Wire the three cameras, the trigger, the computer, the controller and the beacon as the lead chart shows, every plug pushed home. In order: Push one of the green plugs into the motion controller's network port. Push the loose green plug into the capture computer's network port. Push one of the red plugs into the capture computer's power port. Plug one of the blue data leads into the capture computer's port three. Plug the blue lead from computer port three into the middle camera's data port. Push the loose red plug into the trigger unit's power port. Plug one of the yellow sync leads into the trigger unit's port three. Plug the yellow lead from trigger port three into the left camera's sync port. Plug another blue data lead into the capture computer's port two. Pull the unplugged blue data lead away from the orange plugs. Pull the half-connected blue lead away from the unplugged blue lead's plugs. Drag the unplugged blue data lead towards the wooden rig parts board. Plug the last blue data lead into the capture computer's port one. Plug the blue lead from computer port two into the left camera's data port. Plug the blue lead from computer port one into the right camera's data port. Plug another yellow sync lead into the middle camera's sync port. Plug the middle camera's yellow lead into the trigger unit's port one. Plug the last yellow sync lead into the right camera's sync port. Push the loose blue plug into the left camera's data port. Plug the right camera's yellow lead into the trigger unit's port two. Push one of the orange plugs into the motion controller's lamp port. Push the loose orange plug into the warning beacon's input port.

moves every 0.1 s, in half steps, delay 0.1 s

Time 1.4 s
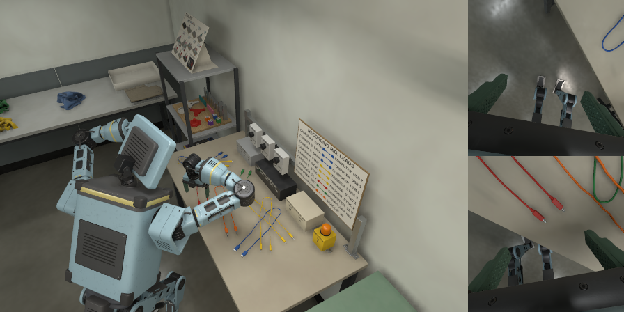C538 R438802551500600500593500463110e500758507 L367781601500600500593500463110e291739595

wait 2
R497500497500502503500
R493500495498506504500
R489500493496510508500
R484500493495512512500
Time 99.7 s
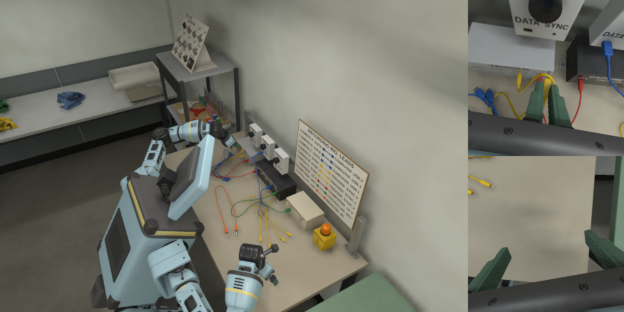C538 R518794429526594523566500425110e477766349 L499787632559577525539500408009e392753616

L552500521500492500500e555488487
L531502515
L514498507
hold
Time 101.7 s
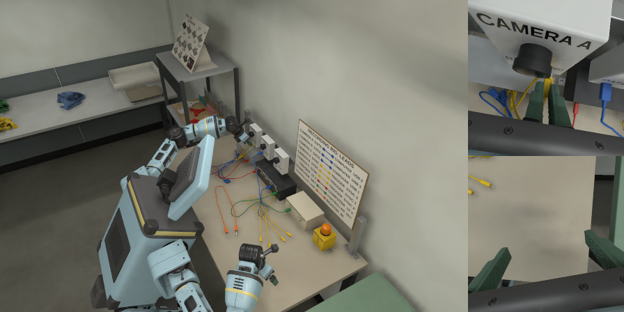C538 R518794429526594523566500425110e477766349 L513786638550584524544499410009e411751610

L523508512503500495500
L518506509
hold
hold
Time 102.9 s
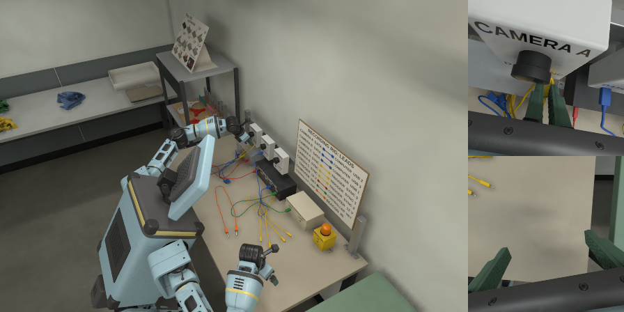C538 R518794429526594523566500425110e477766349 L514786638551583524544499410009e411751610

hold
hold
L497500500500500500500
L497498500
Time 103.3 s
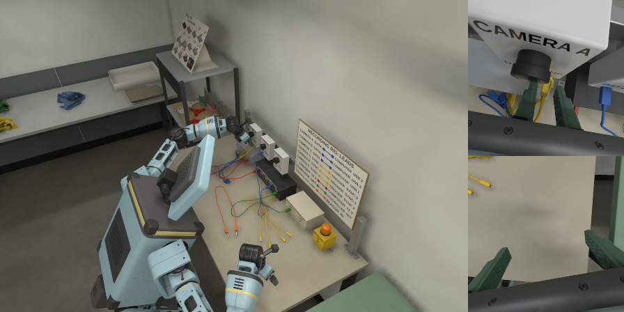C538 R518794429526594523566500425110e477766349 L514786638550583524544500410025e411751610

L492490496e488492502
L485480492e481486503
L474468488e473482505
L470464486e468486506
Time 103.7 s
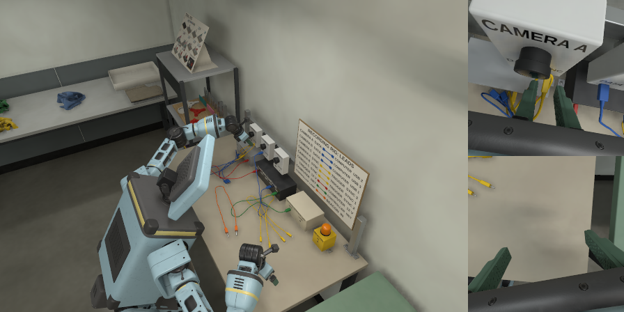C538 R518794429526594523566500425110e477766349 L511783637550583524544500410025e408748611

L476468487e475490505
L485480492e483490501
hold
hold
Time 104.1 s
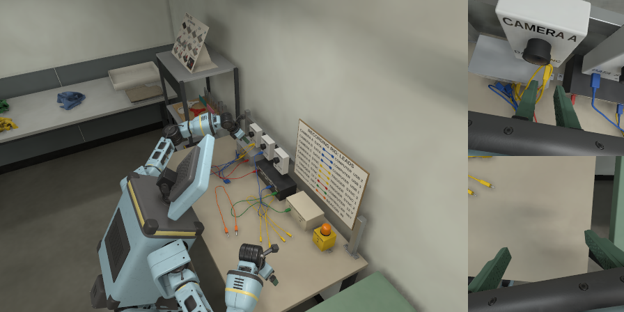C538 R518794429526594523566500425110e477766349 L507778635550583524544500410025e404746611

L500500500
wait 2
L501502502502500496500
L505504503504502492500
L507508505505502490500
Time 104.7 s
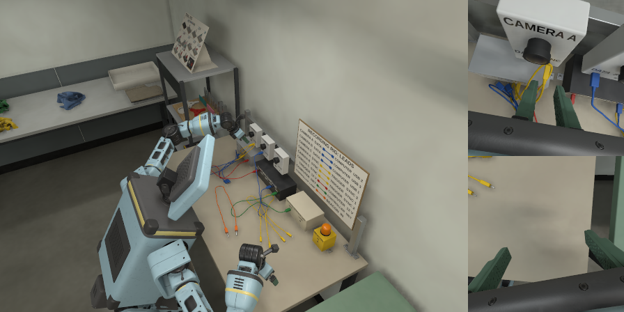C538 R518794429526594523566500425110e477766349 L507778635551582525544500410025e404747612

L507508505507500489500
L505508503505500490500
L503504500502500493500
hold
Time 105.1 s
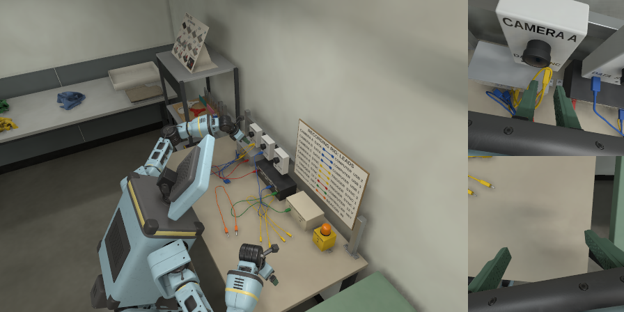C538 R518794429526594523566500425110e477766349 L508779636557577527543500410025e401749613

L500500500502500499500
hold
hold
L512512505
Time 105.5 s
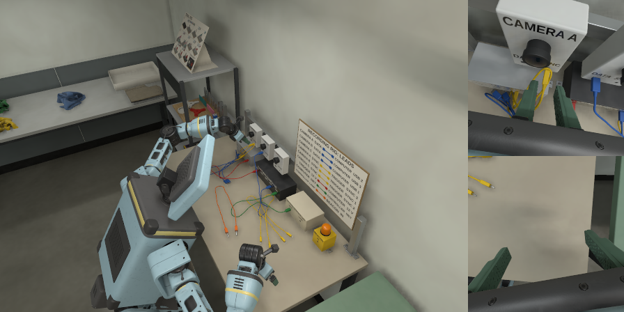C538 R518794429526594523566500425110e477766349 L508779636558576528544500410025e401749613

L523524512
L527532514
L524528513
L521522509
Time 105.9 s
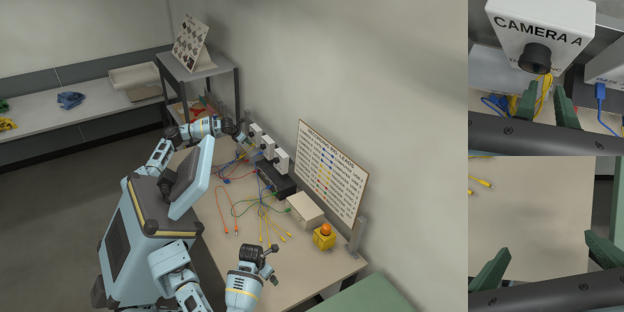C538 R518794429526594523566500425110e477766349 L513784638558577528543500410025e406751612

L514518507
hold
hold
L500500500
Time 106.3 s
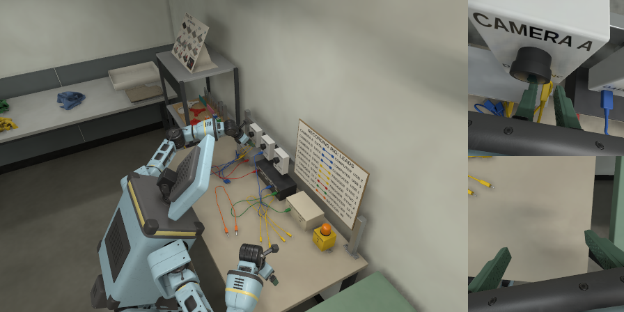C538 R518794429526594523566500425110e477766349 L515787639558576528543500410025e408752612

L500500500500500500475
hold
hold
hold
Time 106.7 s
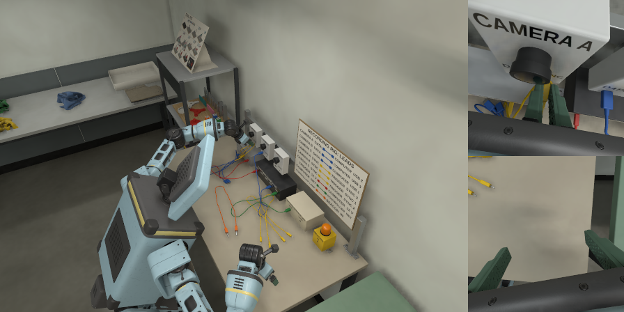C538 R518794429526594523566500425110e477766349 L515787639558576528543500410009e408752612

hold
hold
hold
hold
L490500495
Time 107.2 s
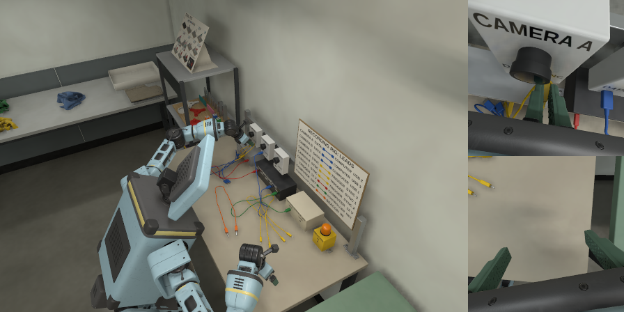C538 R518794429526594523566500425110e477766349 L515787639558576528543500410009e408752612

L479500491
L474500488
L476500487
L480500488e475494505
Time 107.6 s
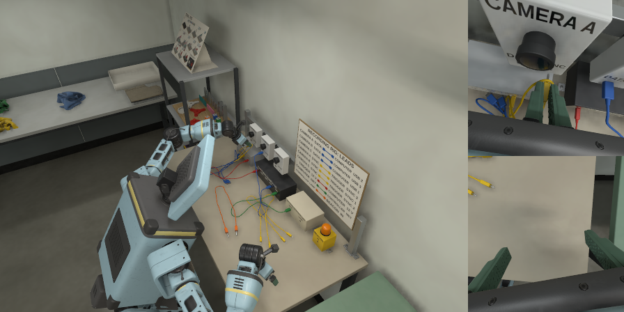C538 R518794429526594523566500425110e477766349 L511788637558576528543500410009e403753613

L482498491e480494504
L489498493e491496502
hold
hold
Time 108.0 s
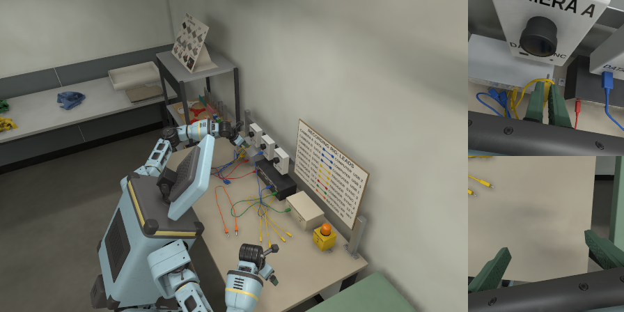C538 R518794429526594523566500425110e477766349 L508787636558577528543500410009e400752614

hold
L495502497497500505500
L486504493492498512500
L480508488488494520500
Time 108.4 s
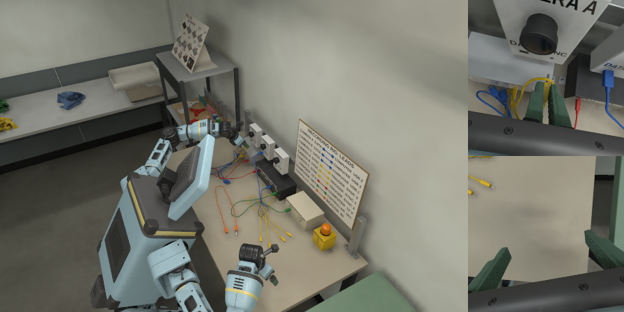C538 R518794429526594523566500425110e477766349 L507788635556579527544500410009e400752614

L471510485486490527500
L469512482483490530500
L466512482483490530500
L469512482483490530500
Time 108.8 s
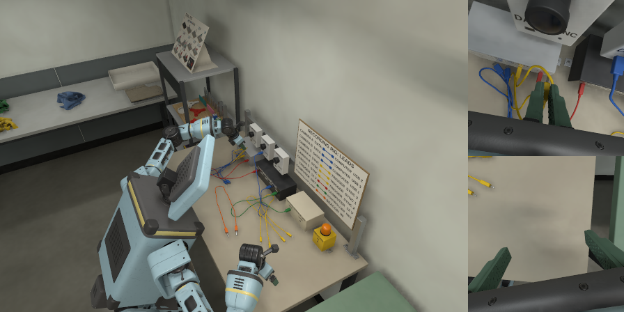C538 R518794429526594523566500425110e477766349 L500790631535591520550499413009e405749612

L470510483482490531500
L473512484481490530500e534490484
L477512485481488527500
L478510487481486527500
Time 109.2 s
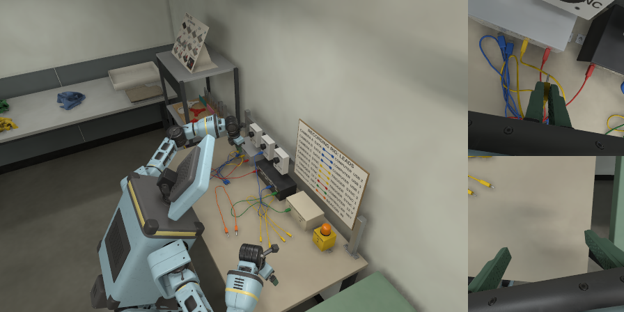C538 R518794429526594523566500425110e477766349 L494793628514599509557499418009e412748609

L477510485481486527500
L479508484481488524500
L479502484484490521500
L478492480490494513500
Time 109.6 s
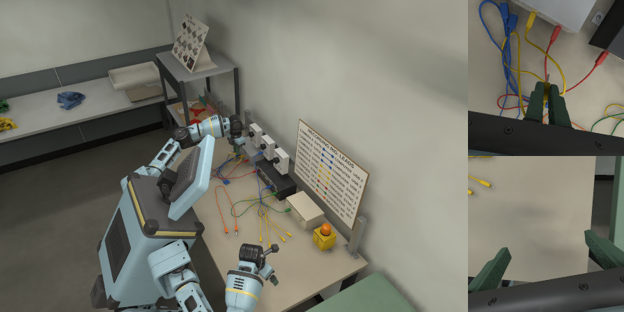C538 R518794429526594523566500425110e477766349 L490794625496600496564499423009e419749606

L476484475
L479482478
L483486483
L492492491
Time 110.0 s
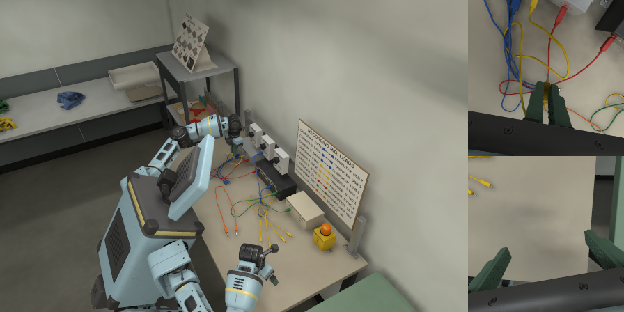C538 R518794429526594523566500425110e477766349 L485791621494600494565500424009e414747608

hold
hold
hold
hold
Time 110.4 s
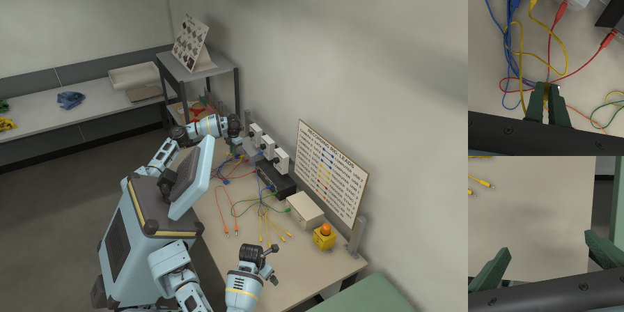C538 R518794429526594523566500425110e477766349 L485791620494600494565500424009e414747608

L503500503503500495500
L508498506509502489500e483490504
L513494512516502481500
L517490514522504473500
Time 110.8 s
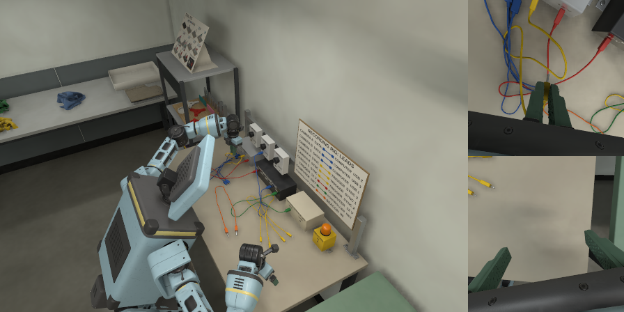C538 R518794429526594523566500425110e477766349 L487790622501600501564500423009e411746609

L520492517522508471500
L520492517521512469500
L520494517521514469500
L520492517519514470500
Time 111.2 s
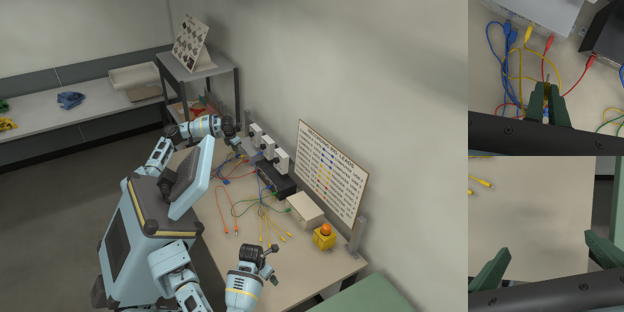C538 R518794429526594523566500425110e477766349 L491789625524596516558499419009e402747612

L520492517519514470500
L521494519519514470500e459510511
L520494517519516470500
L524492519518516472500
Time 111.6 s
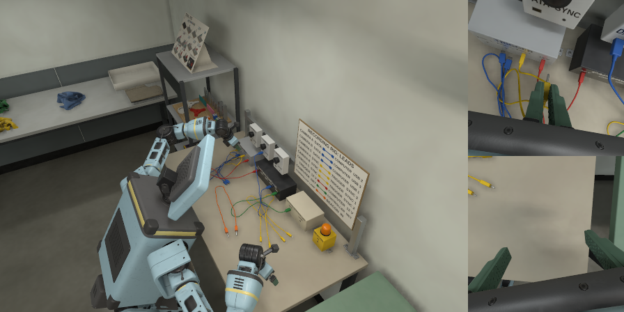C538 R518794429526594523566500425110e477766349 L496787629546585525548499413009e394749615

L543498526515512477500
L563500534510506484500
L555504527
L534504516
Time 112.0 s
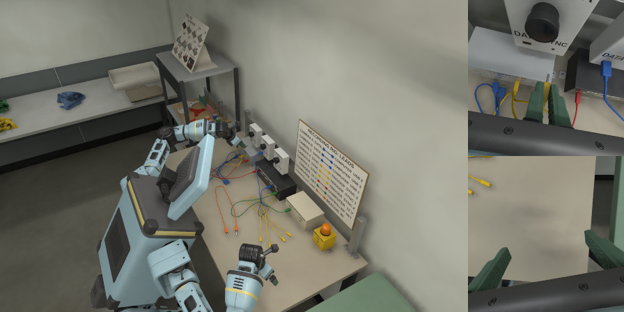C538 R518794429526594523566500425110e477766349 L506787635558577527543500410009e398752615

L515500508
hold
hold
hold
L511502504498500501500
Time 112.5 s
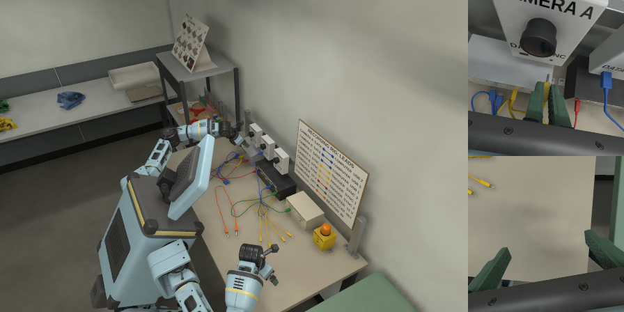C538 R518794429526594523566500425110e477766349 L508787636558577528543500410009e400752614

L522502510498500504500e531490490
L523502512
L518500509
L515500506
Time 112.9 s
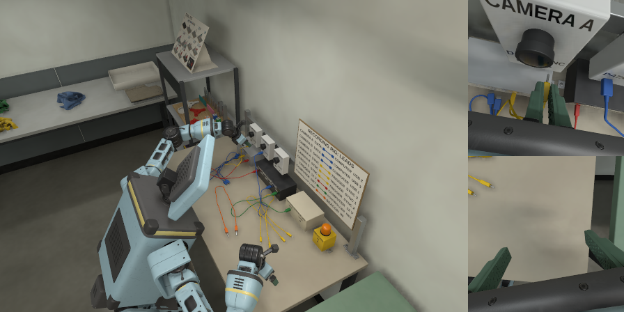C538 R518794429526594523566500425110e477766349 L511787637556578527543500410009e404751613

L515500508
L519502510
L522502510502500496500
L522504510
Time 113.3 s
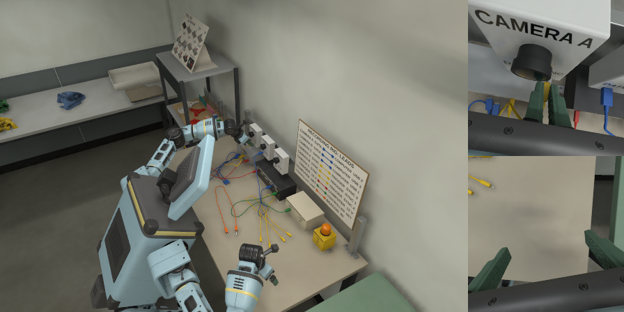C538 R518794429526594523566500425110e477766349 L515787639556578527543500410009e409752611

L522504510502500496500
L519504510
L514504507
hold
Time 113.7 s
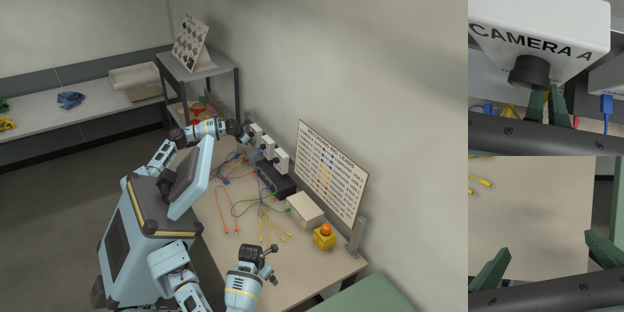C538 R518794429526594523566500425110e477766349 L517787640557577527544500410009e411752610

hold
L508504504
L504502502502500499500
L500502500500500500500
L499500498
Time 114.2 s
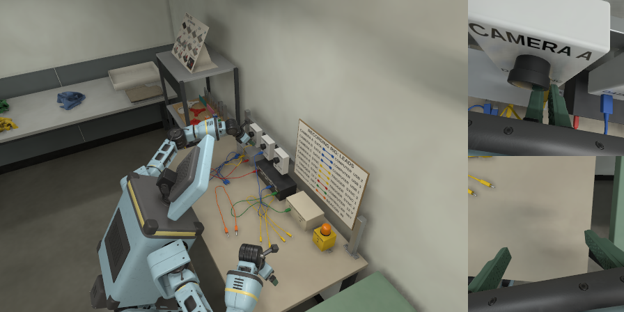C538 R518794429526594523566500425110e477766349 L517787640557577528544500410009e410752611

L499500498498502501500
hold
hold
L497500497500500500516
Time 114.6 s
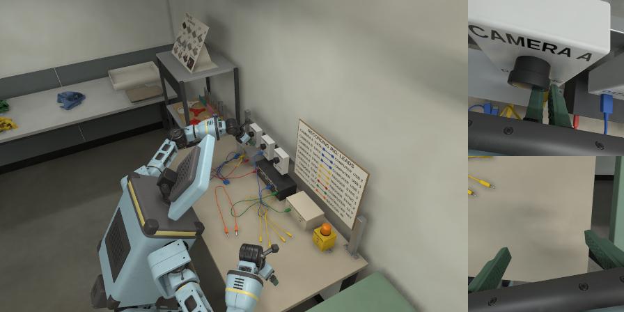C538 R518794429526594523566500425110e477766349 L517787640557578527543500410009e410752611

hold
hold
hold
hold
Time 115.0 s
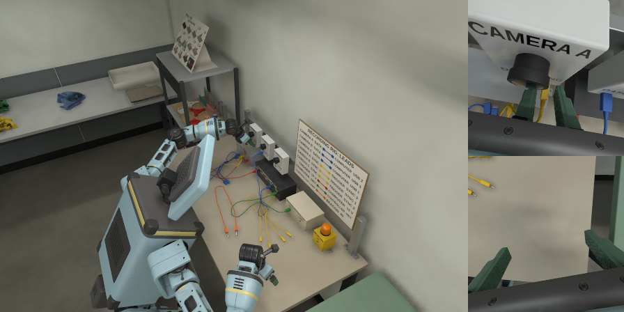C538 R518794429526594523566500425110e477766349 L516787639557578527543500410025e410752611

L493492498
L484482493
L473470486
L467464483
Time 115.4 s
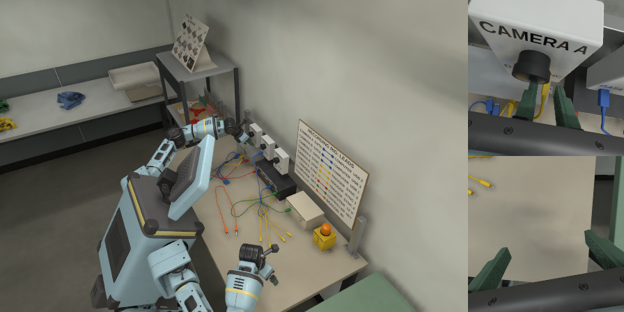C538 R518794429526594523566500425110e477766349 L513784638557578527543500410025e406751612

L471470488
L482480491e483486501
L493492495
hold
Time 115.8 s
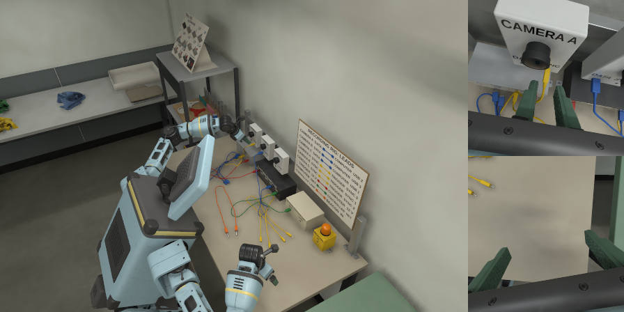C538 R518794429526594523566500425110e477766349 L509779636557578527543500410025e402748613

hold
L479500491500500500506
L456498479
L429496466
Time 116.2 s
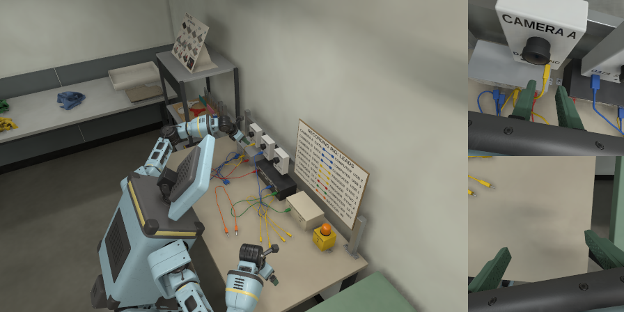C538 R518794429526594523566500425110e477766349 L506779635557578527543500410031e400748613

L412496454
L402498449
L402498449498504501500
L414508455498514501500
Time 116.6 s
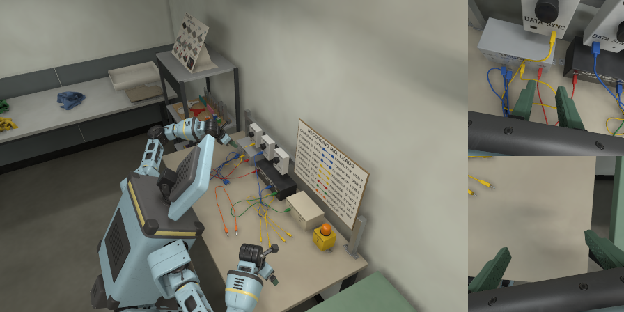C538 R518794429526594523566500425110e477766349 L484778624557578527542500409031e378753617

L434518459500526500500
L463526469500534500500
L485528479498538501500
L497530484498540501500
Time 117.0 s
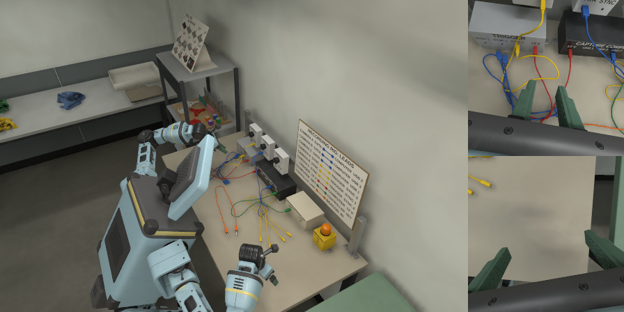C538 R518794429526594523566500425110e477766349 L475783617562577513521500402031e366759616

L500532487500540500500
L498530486499540498500
L497528487499538498500
L497528487500538500500
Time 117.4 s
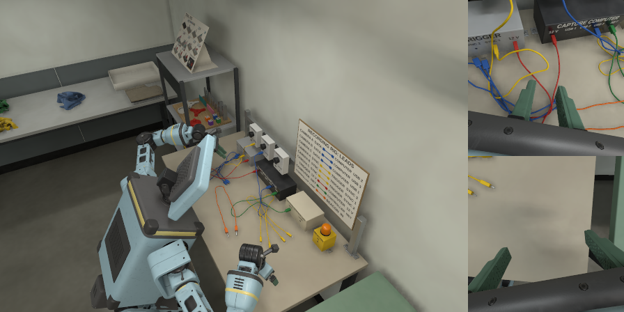C538 R518794429526594523566500425110e477766349 L474789614563577495492500400031e364762616

L496530485500540500500
L496530485500540500500
L496530485500538500500
L496528485500538500500
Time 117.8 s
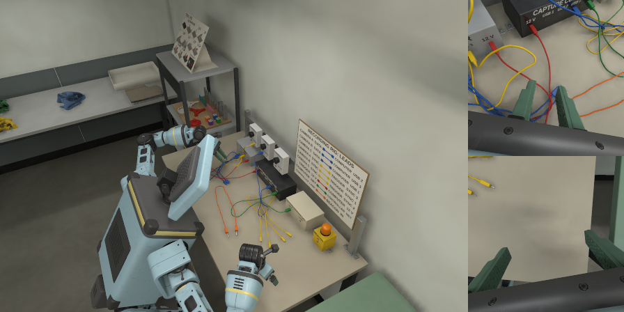C538 R518794429526594523566500425110e477766349 L474796611559577477464500407031e365764617

L494528487500540500500
L494530487500540500500e520500502
L494530487499538498500e522500505
L494530487499538498500e522502505
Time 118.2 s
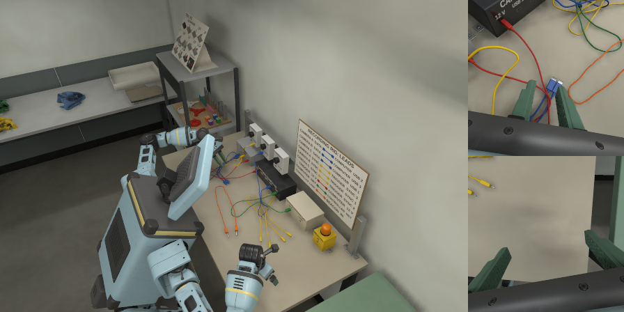C538 R518794429526594523566500425110e477766349 L472801608551577462441500419031e368764617

L491532487500538500500e527506504
L493536482500536500500e524504503
L490542479500530500500
L493538482500520500500
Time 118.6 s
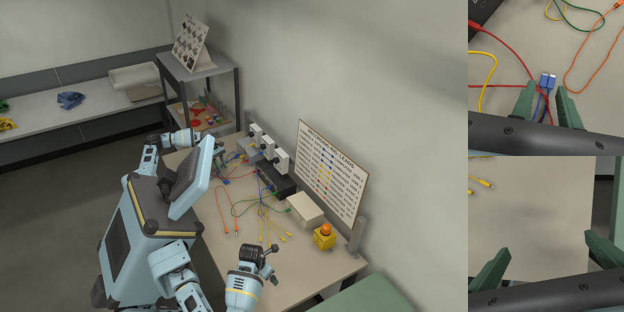C538 R518794429526594523566500425110e477766349 L471810605539577449420500440031e374765618

L495526488500510500500
L498514494
hold
hold
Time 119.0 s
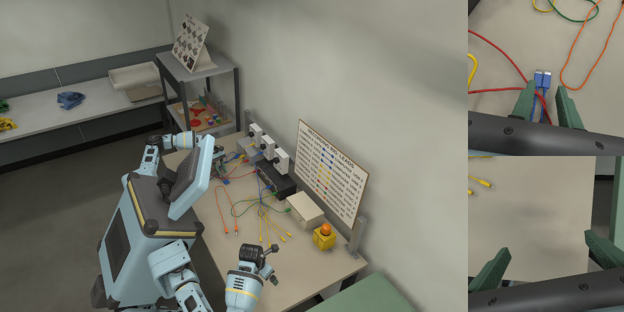C538 R518794429526594523566500425110e477766349 L470813603536577447417500444031e374766618

hold
L503504497504494502490
L507510496508488506500
L512518492513482512500
L516524491516476515500
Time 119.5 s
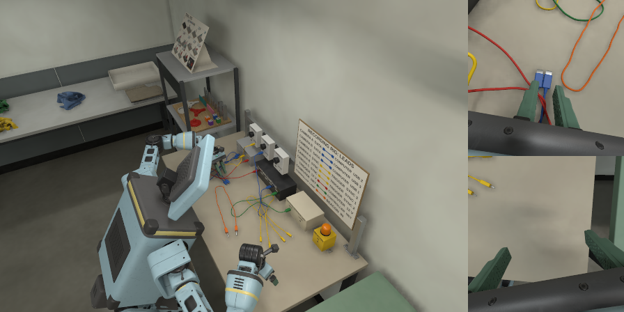C538 R518794429526594523566500425110e477766349 L471815602537580452421500439021e375766618

L518524490517474517500
L516524491517476514500
L510522494513482510500
L505522496508490506500
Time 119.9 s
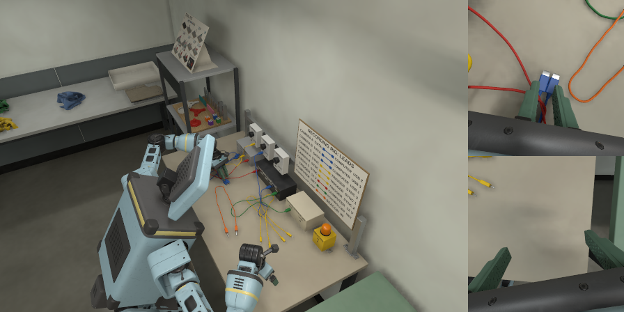C538 R518794429526594523566500425110e477766349 L474820600535589469433500426021e379764618

L502522499
L502522499501498502540
L500514500500498500540
L499506498498500501538
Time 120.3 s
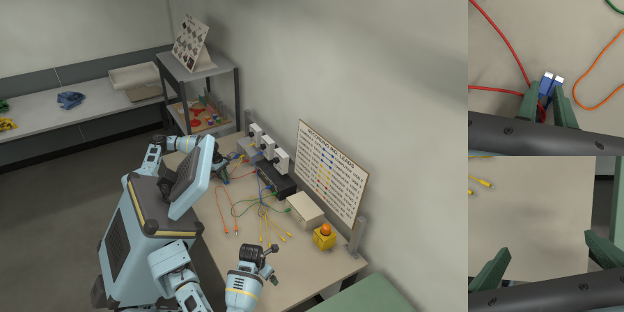C538 R518794429526594523566500425110e477766349 L475824600534590473436501423035e380765618

hold
hold
hold
L500496500500500500466
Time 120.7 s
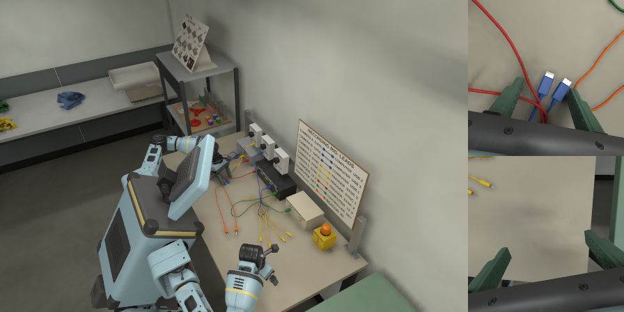C538 R518794429526594523566500425110e477766349 L475825600533590472436500423065e380765618

L498486501e500490500
L497476503e494486500
L491470508
L485472513
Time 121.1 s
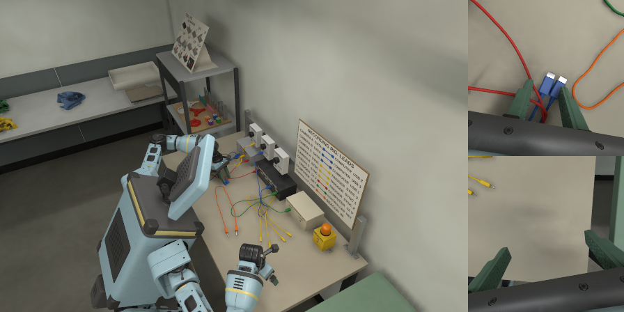C538 R518794429526594523566500425110e477766349 L474821600533590472436500423031e379763618

L486478512
L491486508
hold
hold
